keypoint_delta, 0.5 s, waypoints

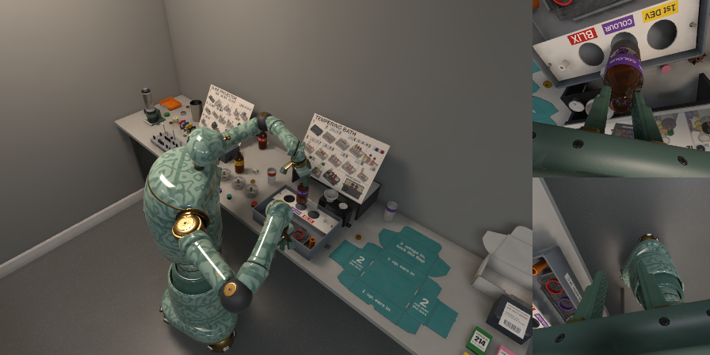R 45 976 713, 0 100 0, -74 0 -67, 38. L 179 984 1109, 24 97 8, -28 -1 96, 27. Base. Camera 2008, 0 65 76, 100 0 0

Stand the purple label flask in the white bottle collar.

R500500500 L500532495502500494499499504
